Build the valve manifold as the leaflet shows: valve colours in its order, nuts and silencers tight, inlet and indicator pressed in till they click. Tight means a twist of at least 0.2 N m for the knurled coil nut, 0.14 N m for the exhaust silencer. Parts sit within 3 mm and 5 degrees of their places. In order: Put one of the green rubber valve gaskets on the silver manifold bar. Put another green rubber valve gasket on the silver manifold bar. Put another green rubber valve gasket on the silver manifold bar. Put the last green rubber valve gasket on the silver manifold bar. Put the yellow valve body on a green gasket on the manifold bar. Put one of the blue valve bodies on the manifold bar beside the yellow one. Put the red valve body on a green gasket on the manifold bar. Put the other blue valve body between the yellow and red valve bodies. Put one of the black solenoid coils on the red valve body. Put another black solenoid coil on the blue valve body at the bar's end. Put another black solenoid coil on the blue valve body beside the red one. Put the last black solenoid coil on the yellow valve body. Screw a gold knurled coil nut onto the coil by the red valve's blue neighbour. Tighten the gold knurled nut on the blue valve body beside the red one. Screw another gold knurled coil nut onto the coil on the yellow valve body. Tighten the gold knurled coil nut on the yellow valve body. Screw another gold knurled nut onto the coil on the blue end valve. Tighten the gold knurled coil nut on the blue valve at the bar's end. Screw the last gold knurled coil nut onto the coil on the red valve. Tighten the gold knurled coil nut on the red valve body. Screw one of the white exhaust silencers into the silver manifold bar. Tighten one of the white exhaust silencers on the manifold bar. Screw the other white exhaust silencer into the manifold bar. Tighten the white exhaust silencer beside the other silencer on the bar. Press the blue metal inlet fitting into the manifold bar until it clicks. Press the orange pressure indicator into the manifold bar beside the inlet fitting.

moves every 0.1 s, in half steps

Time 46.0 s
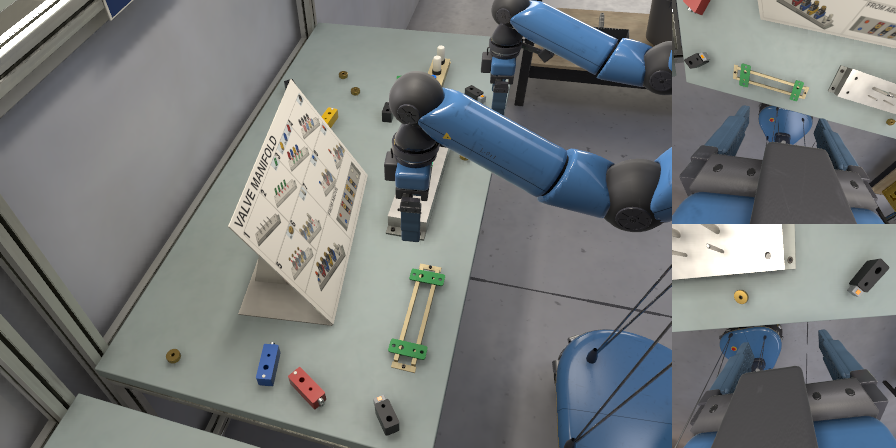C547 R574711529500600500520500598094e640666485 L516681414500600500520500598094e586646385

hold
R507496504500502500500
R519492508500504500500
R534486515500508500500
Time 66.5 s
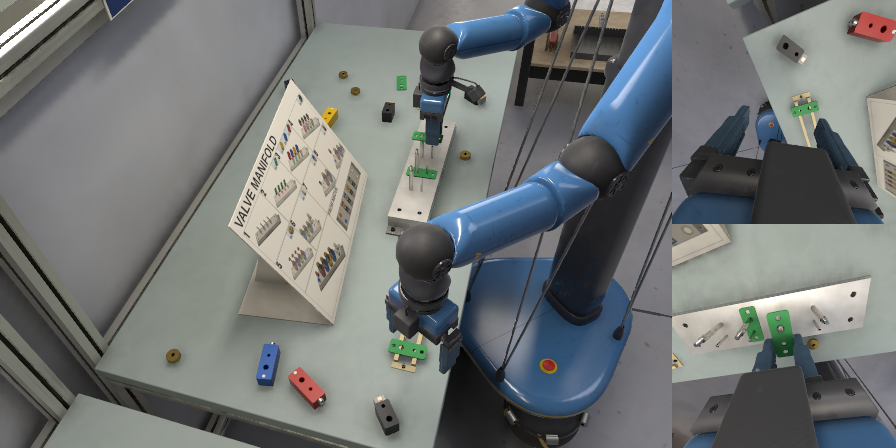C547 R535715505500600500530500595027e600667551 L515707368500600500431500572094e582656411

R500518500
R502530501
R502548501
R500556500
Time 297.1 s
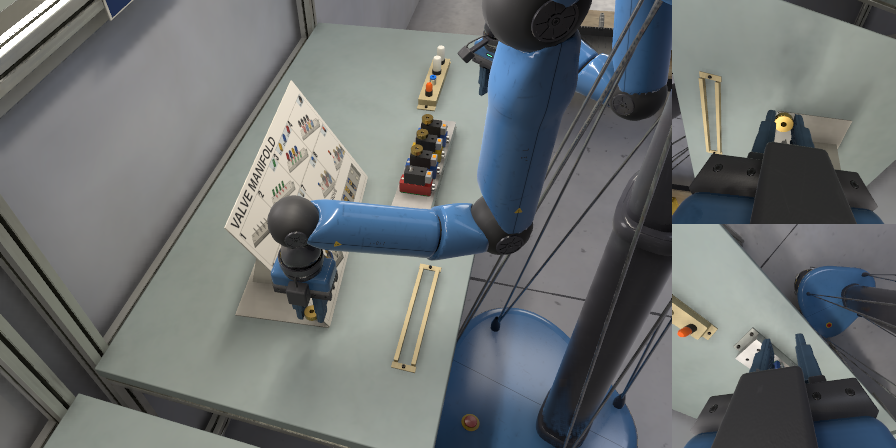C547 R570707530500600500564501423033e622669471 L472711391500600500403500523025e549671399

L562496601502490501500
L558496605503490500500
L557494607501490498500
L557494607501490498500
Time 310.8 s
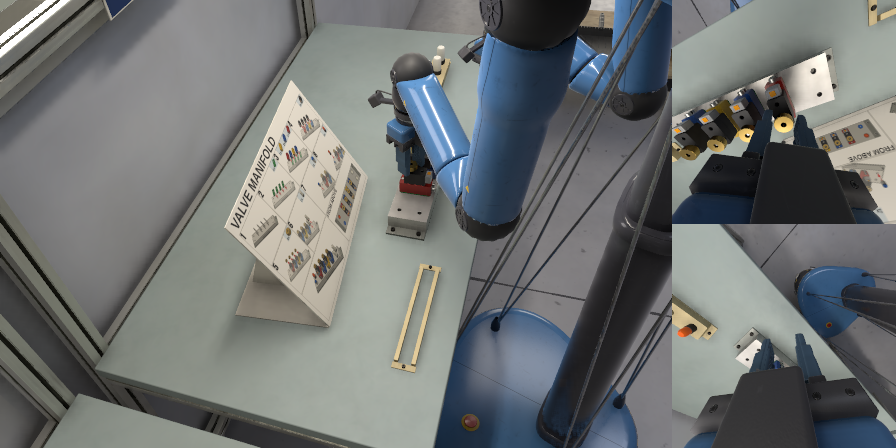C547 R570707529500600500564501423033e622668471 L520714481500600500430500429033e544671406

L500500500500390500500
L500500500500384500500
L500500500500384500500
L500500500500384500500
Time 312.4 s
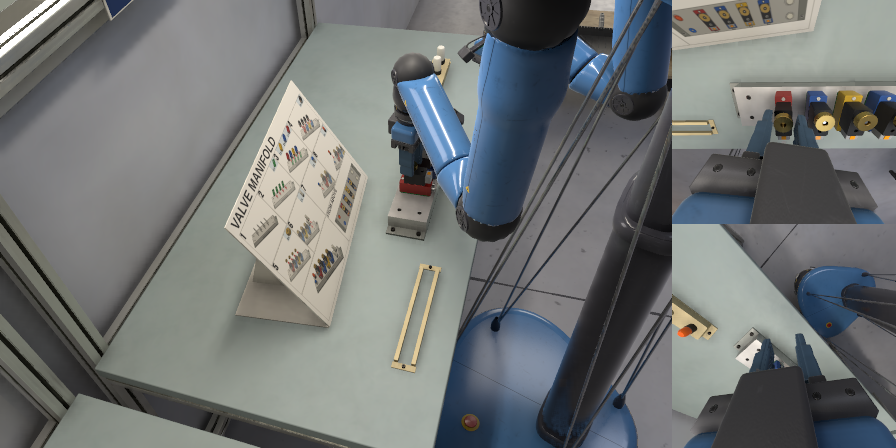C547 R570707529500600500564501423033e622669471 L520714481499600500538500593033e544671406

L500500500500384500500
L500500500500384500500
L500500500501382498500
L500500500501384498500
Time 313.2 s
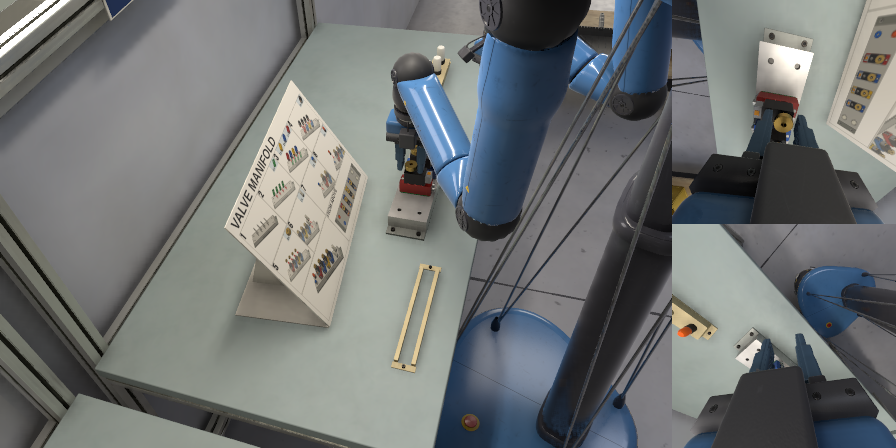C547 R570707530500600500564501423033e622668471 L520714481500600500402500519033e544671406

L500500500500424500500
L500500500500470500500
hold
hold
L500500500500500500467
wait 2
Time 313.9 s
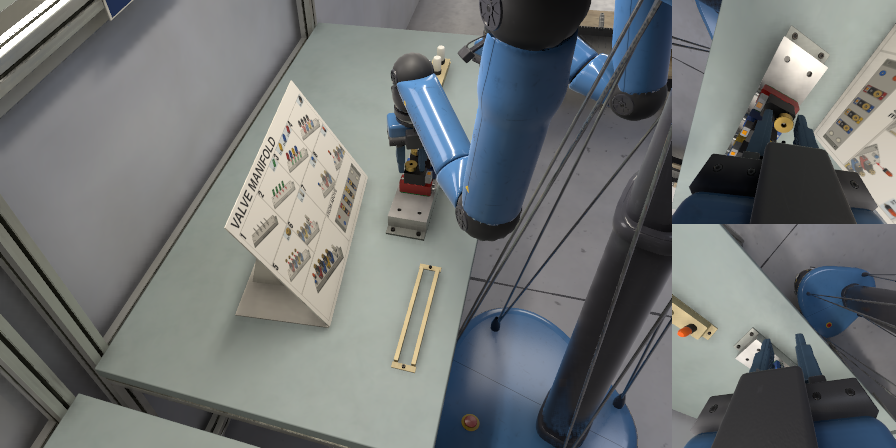C547 R570707530500600500564501423033e622669471 L520714481500600500400500495033e544671406

hold
hold
hold
hold
hold
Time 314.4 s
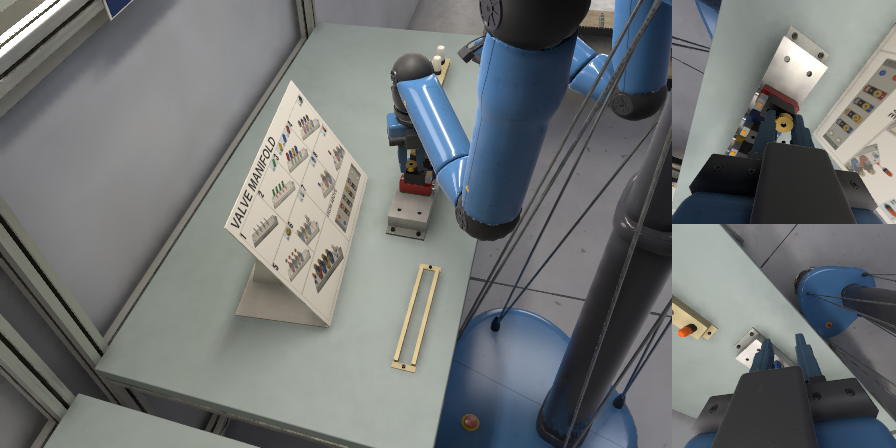C547 R570707530500600500564501423033e622669471 L520714481500600500400500495025e544671406

L500498500500504500500
L500498500500540500500
L500498500500586500500
L500498500500610500500
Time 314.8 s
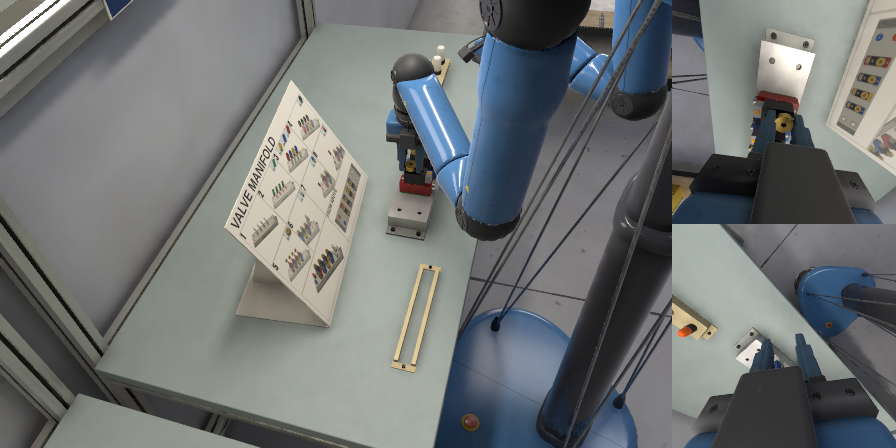C547 R570707530500600500564501423033e622669471 L520714481500600500407500537025e544671406

L500498500500616500500
L500498500500618500500
L500498500500618500500
L500498500500616500500
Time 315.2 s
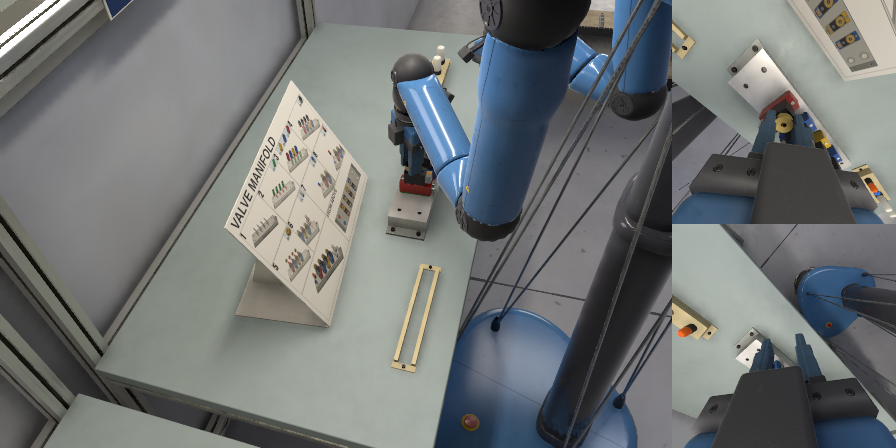C547 R570707529500600500564501423033e622669471 L520714481500600500470500595025e544671406

L500498500500616500500
L500498500500616500500
L500498500499616502500
L500498500499616502500
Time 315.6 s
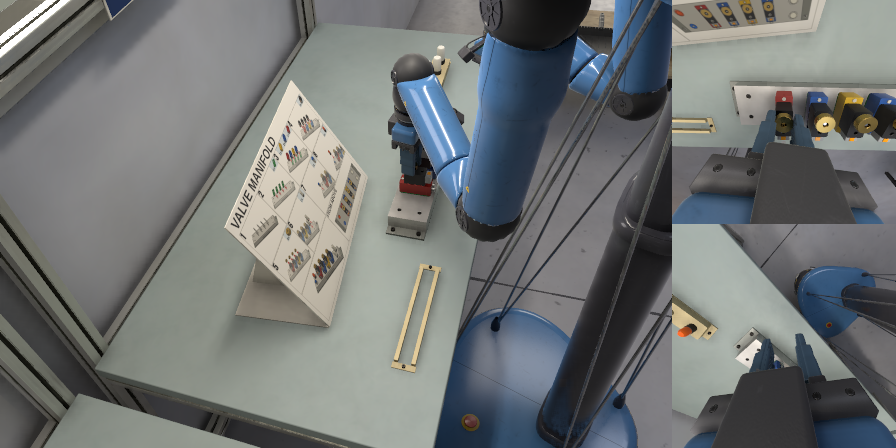C547 R570707529500600500564501423033e622669471 L520714480500600500555500584025e544671406

L500498500500618500500
L500498500500616500500
L500498500499616502500
L500498500499616502500
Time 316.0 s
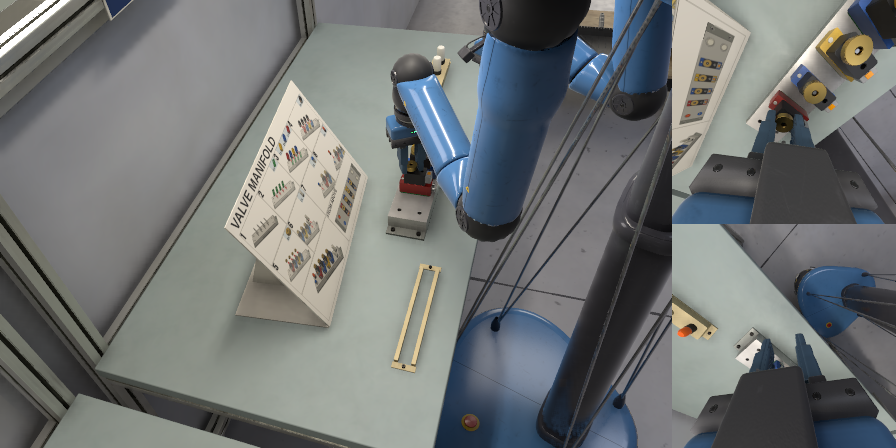C547 R570707529500600500564501423033e622669471 L520714480500600500599500510025e544671406

L500498500500616500500
L500498500500618500500
L500498500499618502500
L500498500499616502500
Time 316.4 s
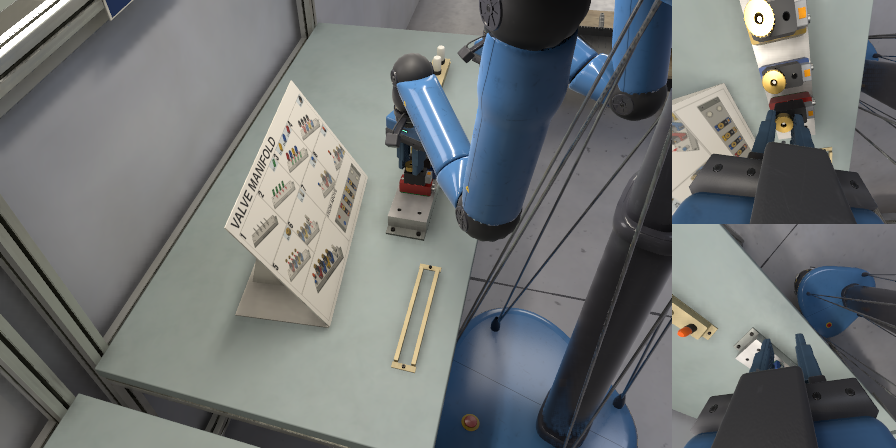C547 R570707530500600500564501423033e622669471 L520714480500600500570500429025e544671406

L500498500500616500500
L500498500500616500500
L500498500500616500500
L500498500500616500500
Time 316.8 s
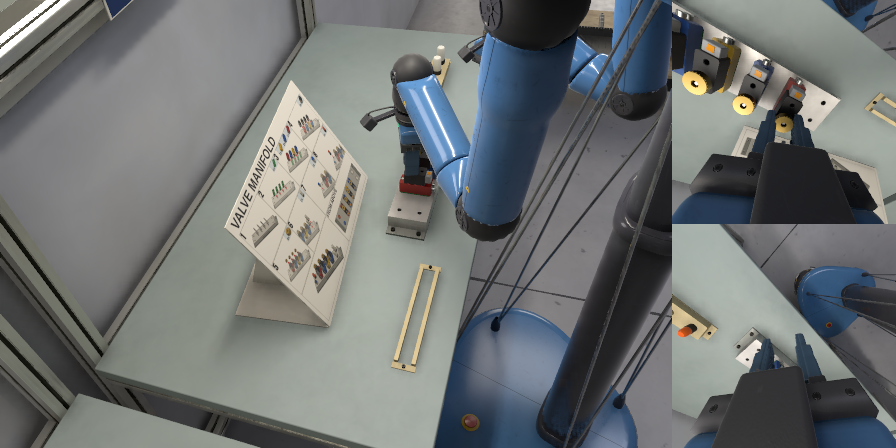C547 R570707530500600500564501423033e622669471 L520714481500600500490500401025e544671406

L500498500500616500500
L500498500500616500500
L500498500499614502500
L501498498499576502500
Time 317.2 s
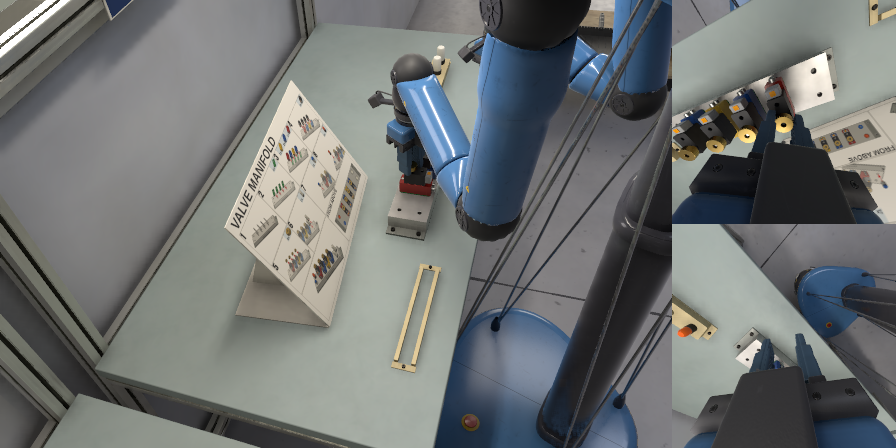C547 R570707530500600500564501423033e622668471 L520714481500600500419500441025e544671406

L501498498500530500500
hold
hold
L500498500500500500510
L500498500500500500508
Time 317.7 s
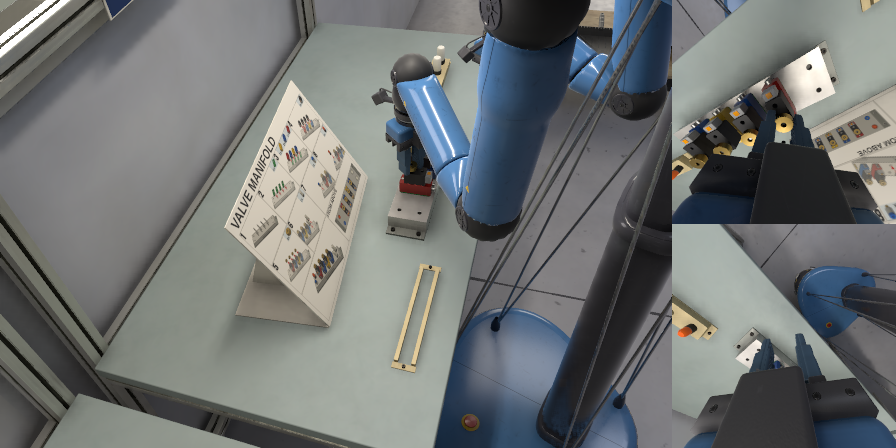C547 R570707530500600500564501423033e622668471 L520714481500600500416500446025e544671406

hold
hold
L500500500500496500500
L500500500500460500500
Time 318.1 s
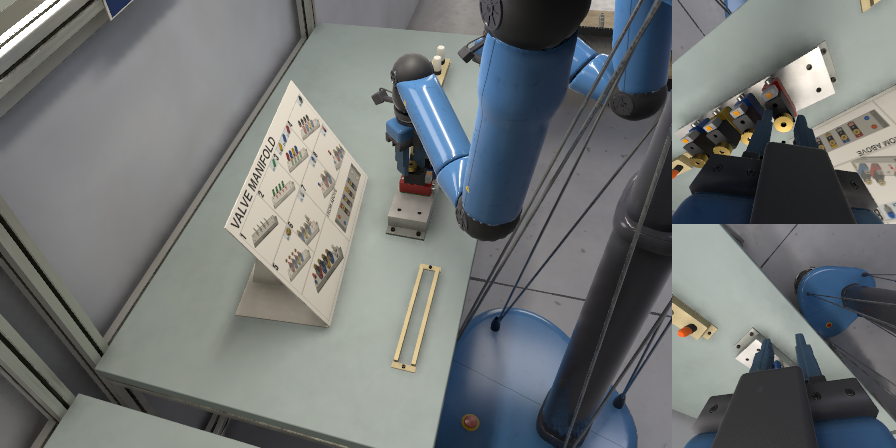C547 R570707529500600500564501423033e622668471 L520714481500600500416500445033e544671406

L501500498500414500500
L501500498500390500500
L500500500500384500500
L500500500500384500500
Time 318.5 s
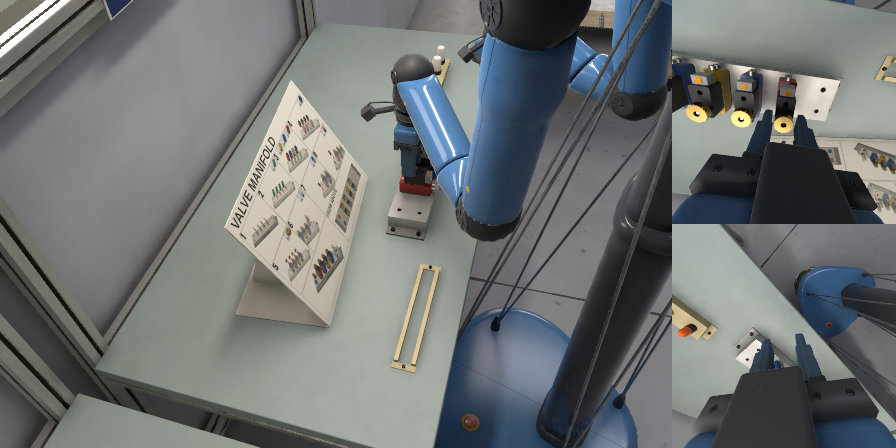C547 R570707529500600500564501423033e622668471 L520714481500600500477500403033e544671406

L500500500500384500500
L500500500500384500500
L500500500500384500500
L500498500500384500500
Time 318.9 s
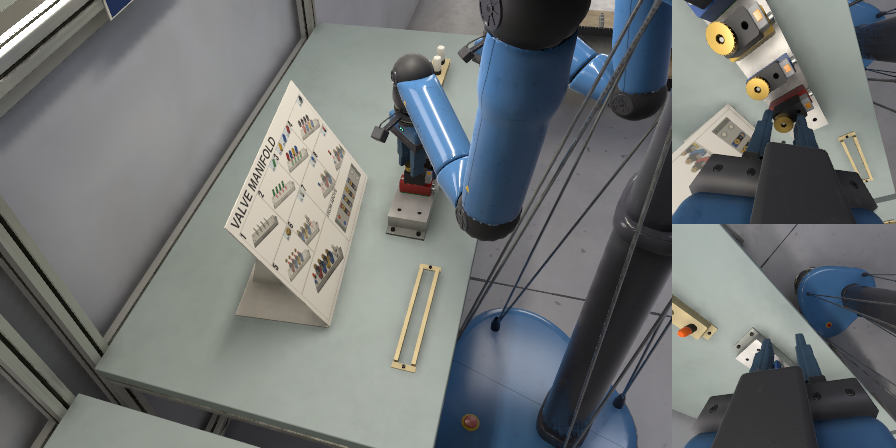C547 R570707530500600500564501423033e622668471 L520714481500600500560500420033e544671406

L500498500500384500500
L500500500502384501500
L500500500502382501500
L500500500501384498500
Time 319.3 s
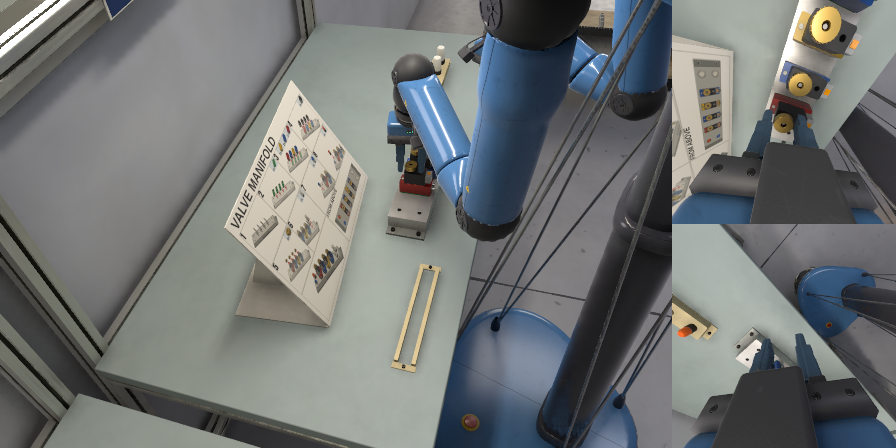C547 R570707530500600500564501423033e622669471 L520714481499600500600501497033e544671406

L500500500501384498500
L500500500500384500500
L501498498500384500500
L500498500500384500500
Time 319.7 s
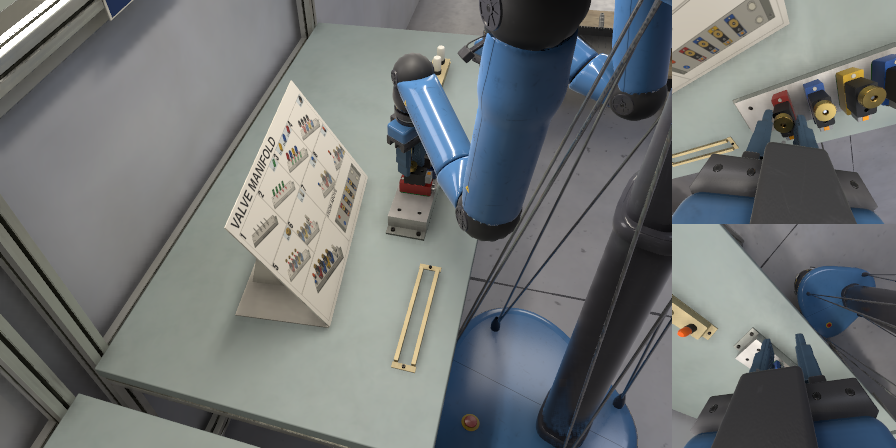C547 R570707530500600500564501423033e622669471 L520714481499600500566500575033e544671406

L500500500501384498500
L500500500501384498500
L500500500500382500500
L500500500500384500500
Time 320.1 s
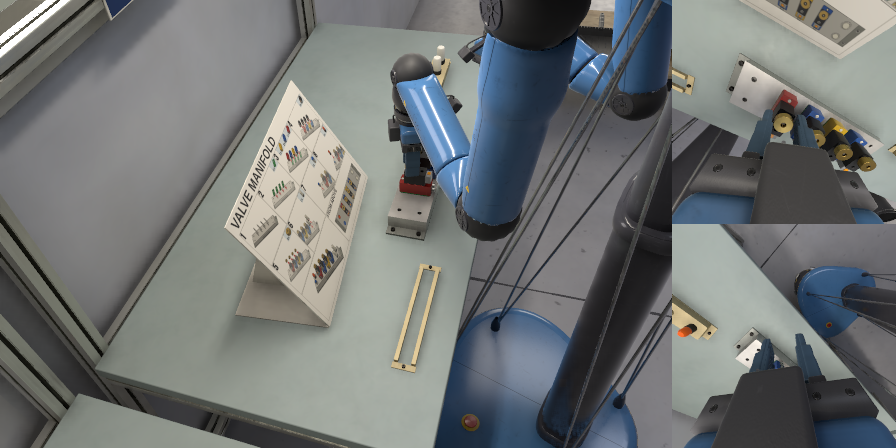C547 R570707529500600500564501423033e622668471 L520714481500600500483500599033e544671406

L500500500500384500500
L500498500502384501500
L500498500502384501500
L501500498500384500500
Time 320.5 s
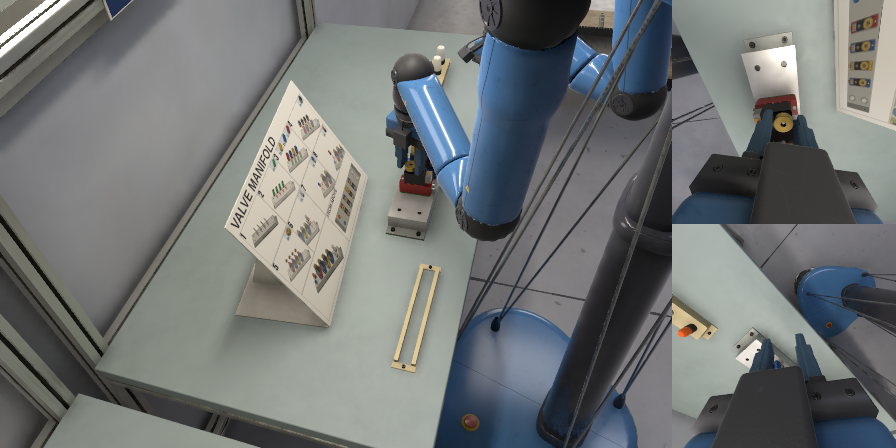C547 R570707530500600500564501423033e622668471 L520714481499600500419499559033e544671406

L501500498500386500500
L500500500500424500500
L500500500500470500500
hold
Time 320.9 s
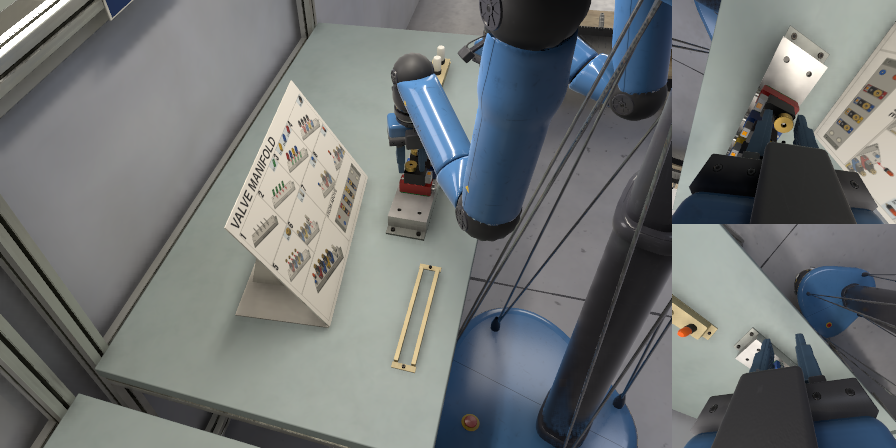C547 R570707530500600500564501423033e622669471 L520714481500600500400500495033e544671406

hold
L500500500500502500467
hold
hold
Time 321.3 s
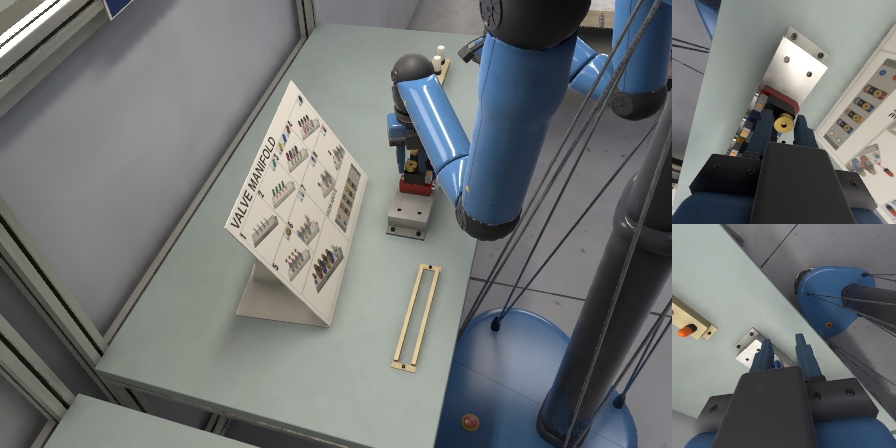C547 R570707529500600500564501423033e622669471 L520714481500600500400500495032e544671406

hold
L500498500
hold
L500498500500502500500
L500498500500540500500
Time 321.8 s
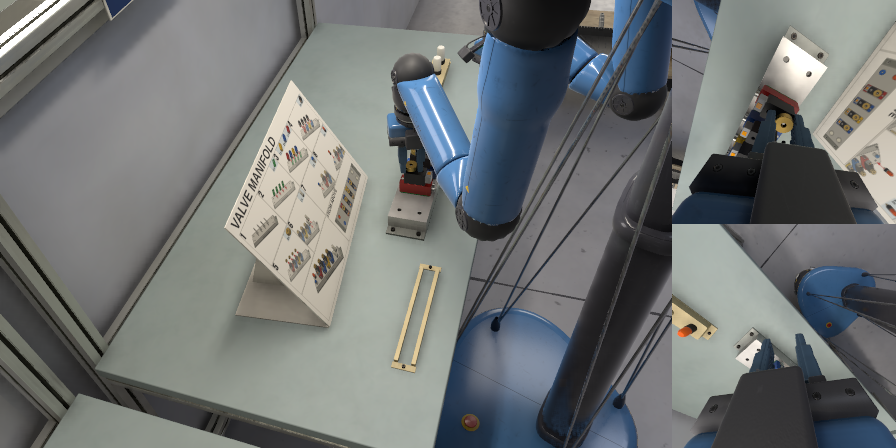C547 R570707530500600500564501423033e622669471 L520714481500600500400500496025e544671406

L500498500500586500500
L500498500500610500500
L500498500500616500500
L500498500500616500500
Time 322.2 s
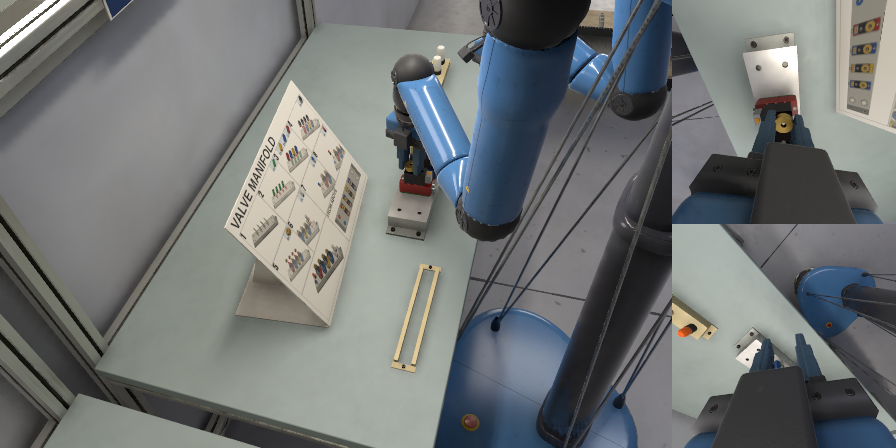C547 R570707530500600500564501423033e622669471 L520714481499600500425499566025e544671406

L500498500500616500500
L500498500500616500500
L500498500500616500500
L500498500499616502500
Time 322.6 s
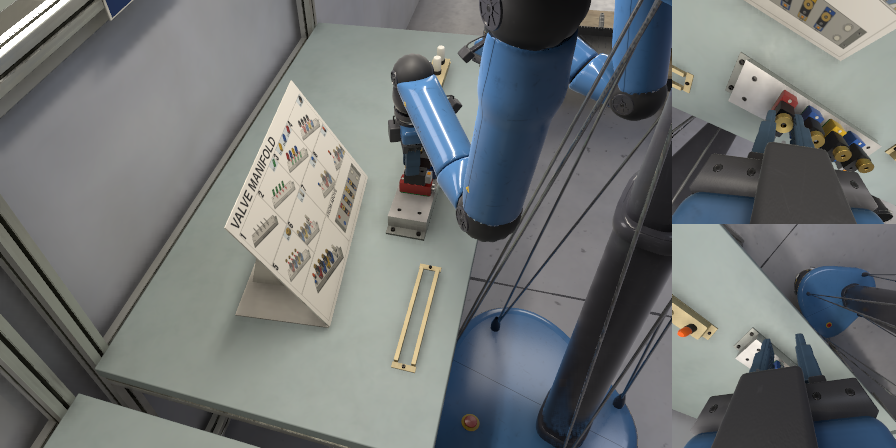C547 R570707530500600500564501423033e622669471 L520714481500600501503499600025e544671405

L500498500499616502500
L500498500499616502500
L500498500497618500500
L500498500497616500500
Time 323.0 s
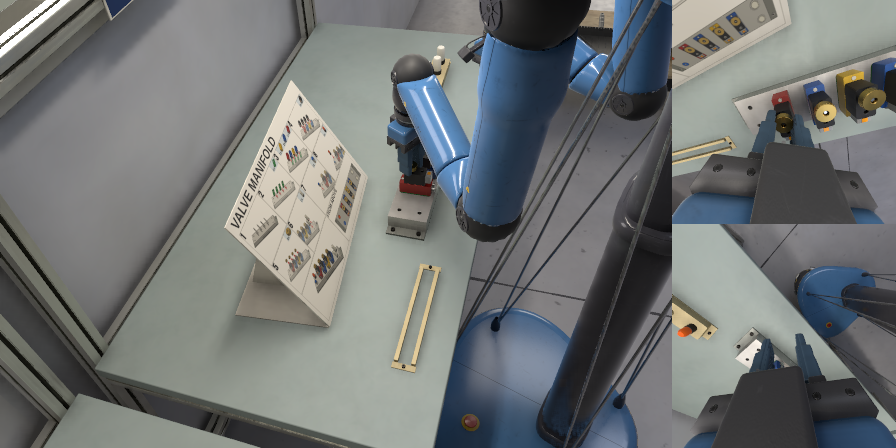C547 R570707529500600500564501423033e622669471 L520714481500600500579500561025e544671406

L500498500499616502500
L500498500500616500500
L500498500500616500500
L500498500500616500500
